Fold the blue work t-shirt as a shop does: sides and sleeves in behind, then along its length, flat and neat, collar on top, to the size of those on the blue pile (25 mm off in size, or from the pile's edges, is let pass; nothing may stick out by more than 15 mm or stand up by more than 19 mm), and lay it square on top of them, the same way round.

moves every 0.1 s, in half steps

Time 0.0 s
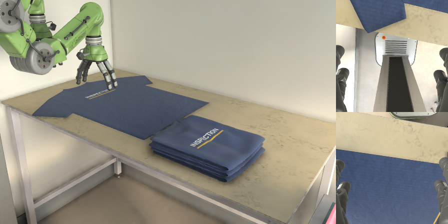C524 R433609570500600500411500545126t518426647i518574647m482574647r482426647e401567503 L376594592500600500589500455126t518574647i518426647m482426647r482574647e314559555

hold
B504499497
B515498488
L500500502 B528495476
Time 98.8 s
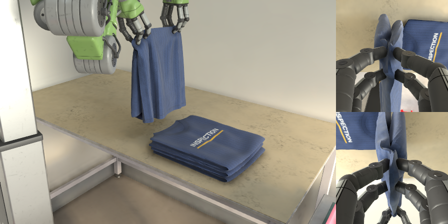C524 R476560544526590535420500560003t518493647i518512647m482509646r482489646e455554464 L507559585500600499580500440004t518507645i518487645m482487646r482508646e438523561

R499496506502496500500 L493498509 B497502492
R499496508 L494498513500496500500 B496502491
R500498510500496500500 L495498515500496500500 B496503489
R498498511500494498500 L493498517500494500500 B496503487
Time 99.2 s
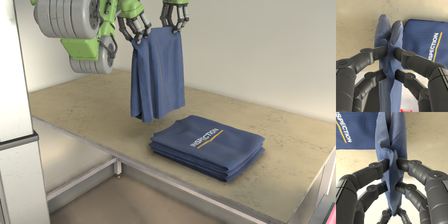C524 R476559544526590535420500560003t518493647i518512647m482509646r482489646e453554465 L507559584500600499580500440004t518507645i518487645m482487646r482508646e438523561

R500498512500494498500 L493498519500494500500 B495503486
R500500514500494500500 L492498522502494500500 B494503485
R501498516502494500500 L492498524502494498500 B494504484
R501498516502492500500 L490498524500492498500 B493505483
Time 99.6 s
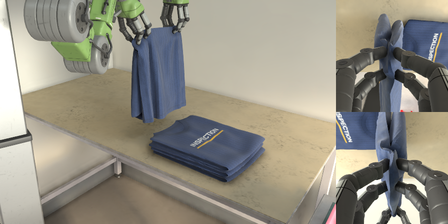C524 R477559544526590535420500560003t518493647i518512647m482509646r482489646e449555466 L507559584500600500580500440004t518507645i518487645m482487646r482508646e438523561

R501498518500492500500 L490498526500492500500 B493505481
R501498518500492500500 L489498530500492500500 B492505480
R501498520502492500500 L489498530500492500500 B492505479
R501498520502492500500 L491500530500492500500 B492505479
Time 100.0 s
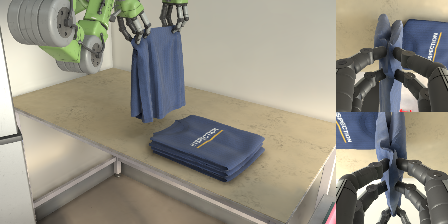C524 R476559544526590535420500560003t518493647i518512647m482509646r482489646e444555467 L507559585500600499580499440004t518507645i518487645m482487646r482508646e438523562

R501498520500492500500 L491498530502492500500 B492505478
R504498522500490500500 L489498532502490500500 B491505477
R502498522502490498500 L487498533500490500500 B491506476
R502498522502490498500 L487498533500490500500 B491506476
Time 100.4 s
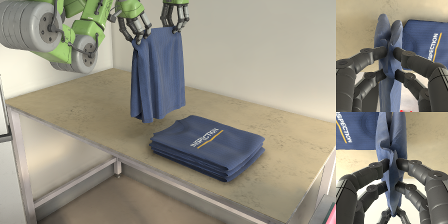C524 R476559543526590535420500560003t518493647i518512647m482509646r482489646e439555468 L507559584500600500580500440004t518507645i518487645m482487646r482508646e438523562

R502498524502490500500 L488498535500490500500 B491506476
R502498524502490500500 L488498537500490500500 B491506476
R502498524500492500500 L490498534500492500500 B491506476
R504498524500492500500 L490498534502490500500 B491506475
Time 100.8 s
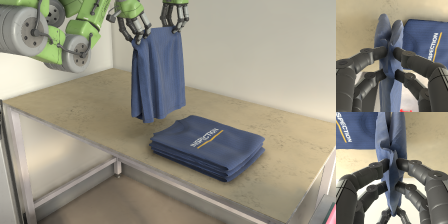C524 R476560544526590535420500560003t518493647i518512647m482509646r482489646e435555470 L507559585500600499580499440004t518507645i518487645m482487646r482508646e438523563

R504498522502490500500 L490500534502490500500 B491506476
R501496520502490500500 L489500532500490500500 B491506476
R501496520500490500500 L489498532500492500500 B491505477
R502498522500490500500 L489498532500492500500 B492505477
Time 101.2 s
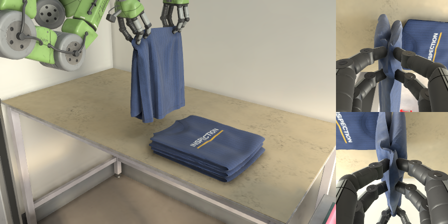C524 R476559544526590535420500560003t518493647i518512647m482509646r482489646e431554472 L507559584500600499580500440004t518507645i518487645m482487646r482508646e438523563

R503498520502492500500 L489498530500492500500 B492506478
R503498520502492500500 L491498530502490500500 B492506478
R501498520502492498500 L491498528502492500500 B492505479
R499498518502492498500 L490498526500492500500 B493504481
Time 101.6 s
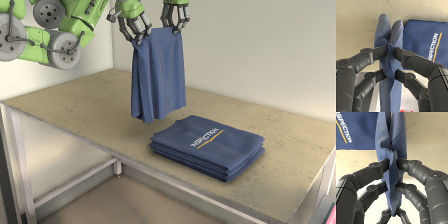C524 R477559544527590535420500560003t518493647i518512647m482509646r482489646e427554473 L508560584500600500580500440004t518507645i518487645m482487646r482508646e438523564

R500498514500492500500 L490496524500492500500 B493504482
R502498512500494500500 L492496522500494500500 B493504483
R502498512502494500500 L494498521500494500500 B494504484
R500498512502494500500 L493498519502494500500 B495504485
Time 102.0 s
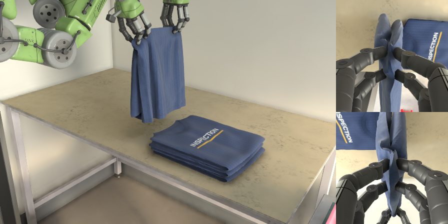C524 R476559543526590535420500560003t518493647i518512647m482509646r482489646e425553475 L507559584500600499580500440004t518507645i518487645m482487646r482508646e438523564

R502498512500496500500 L493498517502494500500 B495503486
R502498510500496500500 L493500516500496500500 B495503488
R499498508502496500500 L494498513500496500500 B496503490
R497498507502496500500 L494496511500496498500 B497502491
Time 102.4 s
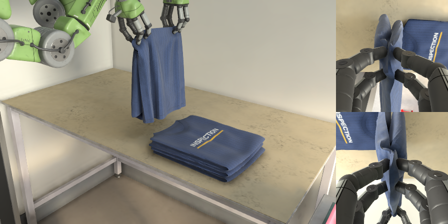C524 R477560544526590535420500560003t518493647i518512647m482509646r482489646e423553476 L507560584500600500580500440004t518507645i518487645m482487646r482508646e437523564

R499496504 L495498509 B497501493
R500498500500498498500 L497498505500498500500 B498501495
R500498498 B498501496
R498498500 L498498500
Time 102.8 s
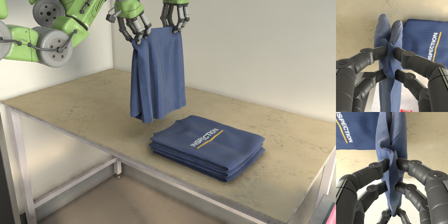C524 R476559543527590535420501560003t518493647i518512647m482509646r482489646e422553476 L508559584500600499580499440004t518507645i518487645m482487646r482508646e437523564

hold
hold
hold
hold
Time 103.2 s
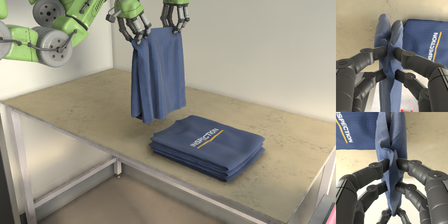C524 R476559543527590535420501560003t518493647i518512647m482509646r482489646e422553476 L508560584500600499580499440004t518507645i518487645m482487646r482508646e437523564

hold
R497496496498500502500
R498496498495500505500 L498496498
R500498498491500508500
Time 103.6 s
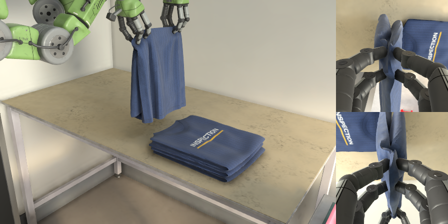C524 R476559543524591532420500560003t518493647i518512647m482509646r482489646e422551477 L508559584500600499580499440004t518507645i518487645m482487646r482508646e437523564

R500500498487500508500 L498500498
R500502498486500511500 L497504496
R500502500484500513500 L497504496
R500504498482500515500 L498504498
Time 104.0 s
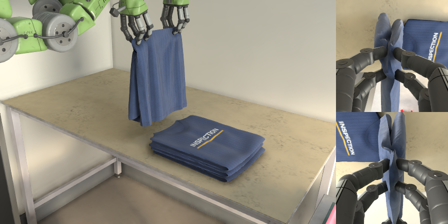C524 R477560543517596522420500560003t518493647i518512647m482509646r482489646e425544480 L508560584500600499580499440004t518507645i518487645m482487646r482508646e437523564

R500504498482500515500 L498504498
R500504498482500513500 L497504496
R500504498484500513500 L497504496
R500504498486500513500 L497504496
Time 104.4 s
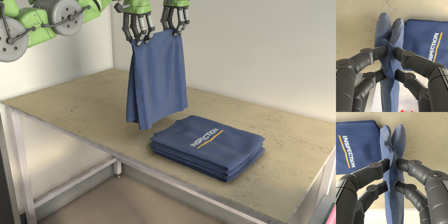C524 R477562543506600507420500560003t518493647i518512647m482509646r482489646e428534484 L508562584500600499580499440004t518507645i518487645m482487646r482508646e437525564

R499502496488500510500 L497502496502498500500
R499500496489500508500 L497500496
R497500496493500505500 L497500496500500500500
hold
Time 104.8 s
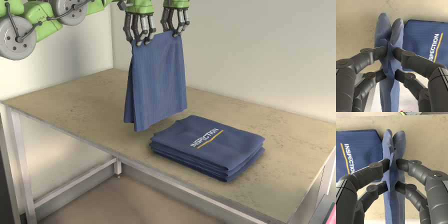C524 R477562543500600500420500560003t518493647i518512647m482509646r482489646e431528487 L508563584500600500580500440004t518507645i518487645m482487646r482508646e437526564

hold
R497498496500500500500
hold
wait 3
R497500496 L497498496
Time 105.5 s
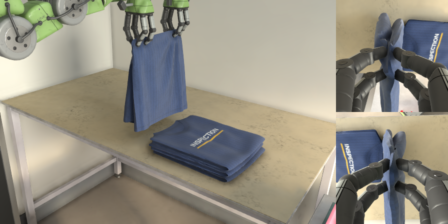C524 R477562543500600500420500560003t518493647i518512647m482509646r482489646e431528487 L508563584500600500580500440004t518507645i518487645m482487646r482508646e437525564

R499504494 L497500494
hold
L497500496
hold
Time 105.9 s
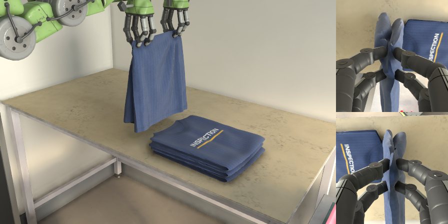C524 R477563542500600500420500560003t518493647i518512647m482509646r482489646e431528487 L508563583500600500580500440004t518507645i518487645m482487646r482508646e437526564

hold
hold
hold
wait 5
L497498496498500502500
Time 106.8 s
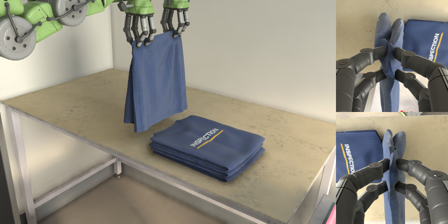C524 R477563543500600500420500560003t518493647i518512647m482509646r482489646e431528487 L508563583500600500580500440004t518507645i518487645m482487646r482508646e437526564

R499500496502500498500 L499498496496500503500
R501500494504500497500 L503500495495500505500
R503502491506500497500 L505502493491500508500
R505502491507500495500 L507502493489500508500
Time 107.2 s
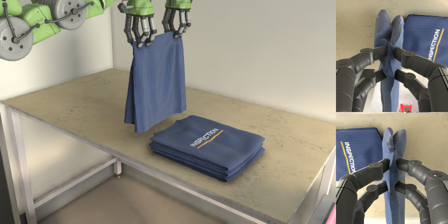C524 R478564542502600503420500560003t518493647i518512647m482509646r482489646e430531486 L509564583495600494580500440004t518507645i518487645m482487646r482508646e440523565

R505502491507502495500 L507502493489500508500
R504504489507502495500 L507502493489500508500
R504504489507500495500 L505500493489500508500
R505502491505500495500 L505500493489500508500
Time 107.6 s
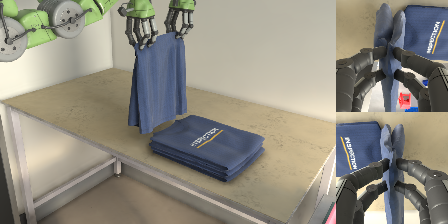C524 R480565541506600508420500560003t518493647i518512647m482509646r482489646e430536483 L510565582490599487580500440004t518507645i518487645m482487646r482508646e444520568

R503502493503500495500 L505500495491498506500
R503500493504500497500 L503500495493498505500
R501500494504500497500 L499500496494500503500
hold
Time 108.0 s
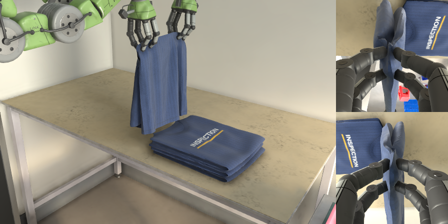C524 R481565540508599511420500560003t518493647i518512647m482509646r482489646e429538482 L512565581486597481580500440004t518507645i518487645m482487646r482508646e448517570

hold
L497496496500500500500
hold
hold
hold
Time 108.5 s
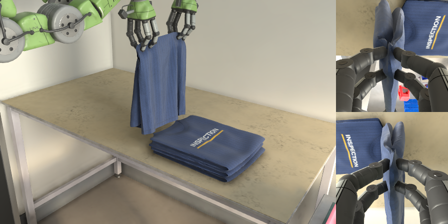C524 R481565540508599511420500560003t518493647i518512647m482509646r482489646e429538482 L512565581485597481580500440004t518507645i518487645m482487646r482508646e448517570

hold
hold
hold
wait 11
R501502494 L499502494
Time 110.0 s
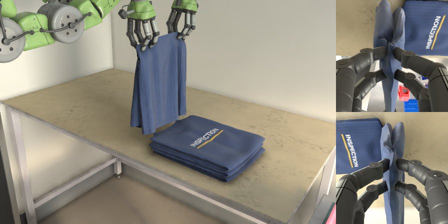C524 R481565540508599511420500560003t518493647i518512647m482509646r482489646e429538482 L512565581486597481580500440004t518507645i518487645m482487646r482508646e448517570

R503506491 L503506491
R506510489500500502500 L506510489
R510512486 L508512486
R513512483498500500500 L511510484
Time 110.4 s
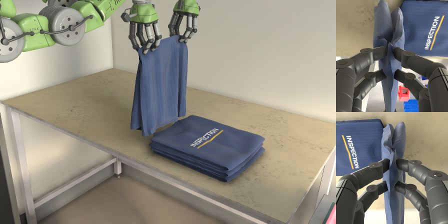C524 R483568538507599511420500560003t518493647i518512647m482509646r482489646e430540482 L514568579485597481580500440004t518507645i518487645m482487646r482508646e449519569

R517510479 L515508481
R519506478500500500500 L519504478
R519504478 L519502478
R520502476 L521502478
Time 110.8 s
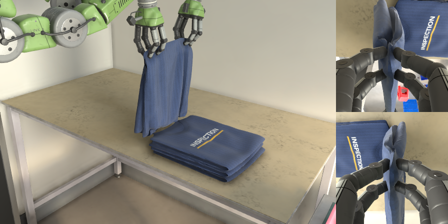C524 R488569534507599510420500560003t518493647i518512647m482509646r482489646e432541480 L519569575485597481580500440004t518507645i518487645m482487646r482508646e453521568

R522502476 L521502478
R523502478 L520502476
R521504478 L520502476
R521504478 L519504480e521494494
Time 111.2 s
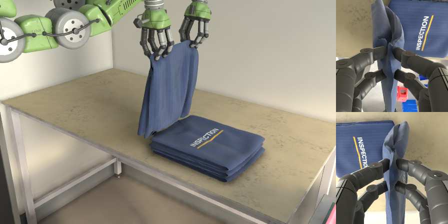C524 R493571530507599510420500560003t518493647i518512647m482509646r482489646e434541479 L524571571485597481580500440004t518507645i518487645m482487646r482508646e458522566

R519504478 L519504480
R519506478 L519504478
R519506480 L519504478
R519506480 L517504481
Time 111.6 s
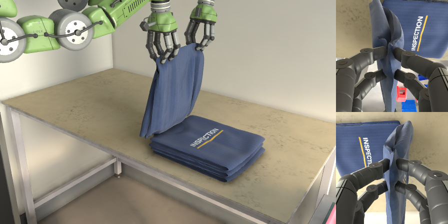C524 R498572526507599510420500560003t518493647i518512647m482509646r482489646e436542478 L529572567485597481580500440004t518507645i518487645m482487646r482508646e462521565

R515506483 L513504483
R510502488 L508502488
R507500491 L505500491
L501498496
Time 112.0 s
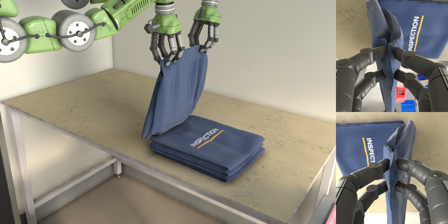C524 R501573523507599510420500560003t518493647i518512647m482509646r482489646e438542477 L532573564485597481580500440004t518507645i518487645m482487646r482508646e464521564

hold
hold
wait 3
L494498499
hold
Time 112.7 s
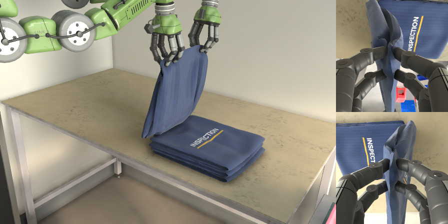C524 R501573523507599510420500560003t518493647i518512647m482509646r482489646e438542477 L532573565486597481580500440004t518507645i518487645m482487646r482508646e464521564

hold
hold
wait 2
R501502496 L499500496
R505504493 L503504493502500500500
